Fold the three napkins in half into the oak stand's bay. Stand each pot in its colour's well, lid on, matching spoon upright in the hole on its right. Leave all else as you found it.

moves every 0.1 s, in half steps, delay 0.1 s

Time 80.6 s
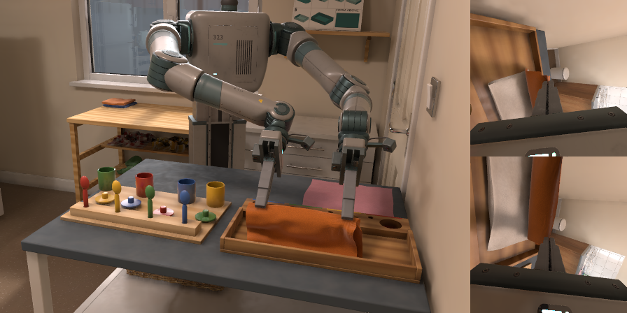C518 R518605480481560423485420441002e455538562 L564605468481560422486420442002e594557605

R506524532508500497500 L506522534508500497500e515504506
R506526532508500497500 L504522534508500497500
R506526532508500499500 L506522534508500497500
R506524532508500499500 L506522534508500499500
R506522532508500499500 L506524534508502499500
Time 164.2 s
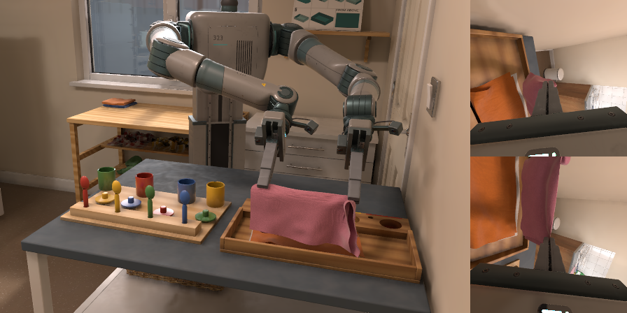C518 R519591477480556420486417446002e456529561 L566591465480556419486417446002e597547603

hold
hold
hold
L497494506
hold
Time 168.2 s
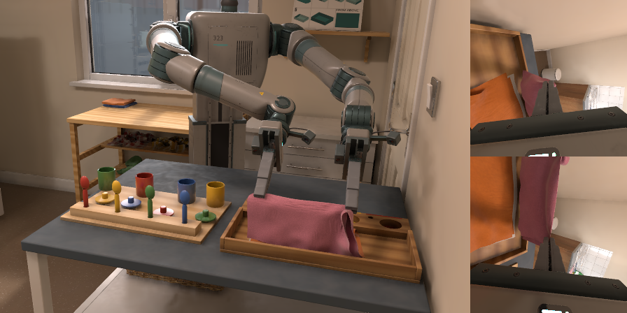C518 R517595473479553418487415449002e456532561 L564595461479553418487415449002e592550601

hold
hold
hold
hold
hold
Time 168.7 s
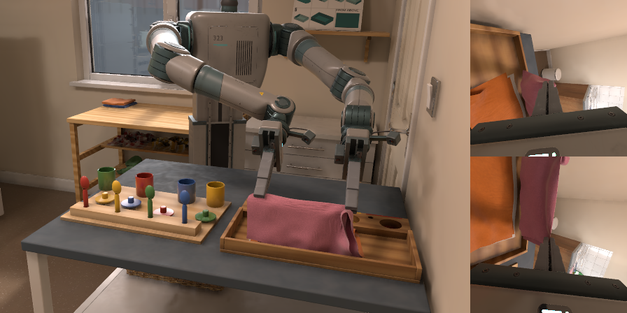C518 R517595473479553418487415449002e456532561 L564595461479553418487415449002e592550601

hold
hold
hold
hold
R498504504 L499504508
R501512506 L499510508502500500500
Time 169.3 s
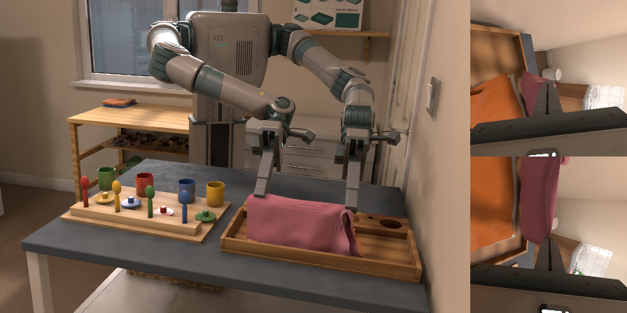C518 R517595473479553418487415449002e456532561 L564595461479553418487415449002e592550601

R501520508502500500500 L499518512
R501522510504500500500 L499520512504500500500
R502524514506500497500 L500524516504500500500
R502526516506500497500 L500524520506500499500
R502526520506500497500 L501526524506500497500
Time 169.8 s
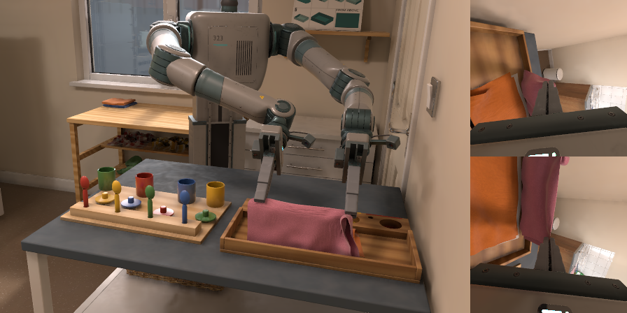C518 R517599474480555419486416447002e457534561 L564599462480555419487416447002e591552602

R503526522506500499500 L503524526506500497500
R503524524508500499500e508510503 L505524528508500497500e504502503
R505524526508500499500e510508503 L505524528508500499500
R505524528510500497500 L506522530510500499500
R506524530510500497500 L506524532510500497500
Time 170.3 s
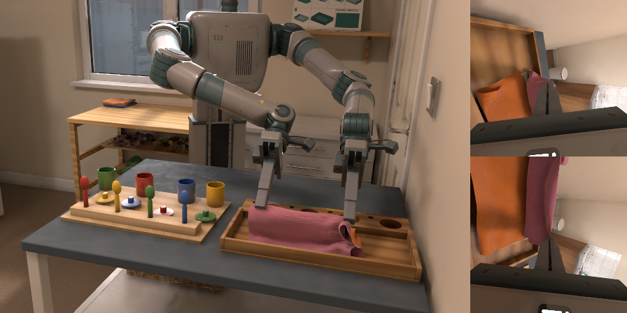C518 R518604477480558421486419444002e457536562 L565604466480558421486419444002e594553603

R506524530510500497500 L504522532510500497500
R506524530510500497500 L504522534510500497500
R506524532510500497500 L506522534510500497500
R506524532510500497500 L506522536510500499500
R506522534508500499500 L506522536510500499500
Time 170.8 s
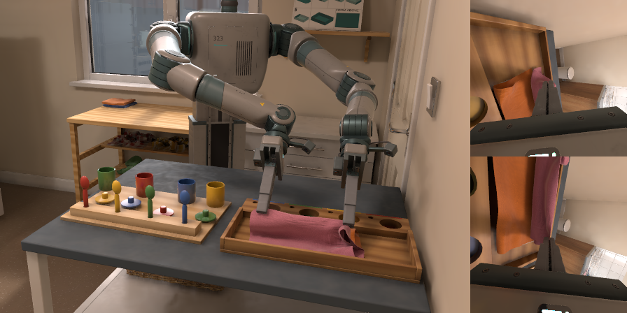C518 R520609483482564425484423438002e456538562 L567610472482564425484423438002e598554605

R506522532508500499500 L506520534508500499500
R506520532508500499500 L506520534508500497500
R506518532508500497500 L506518534508500497500
R506516534 L504518534
R506516534506500497500 L506516534506500499500e513502510
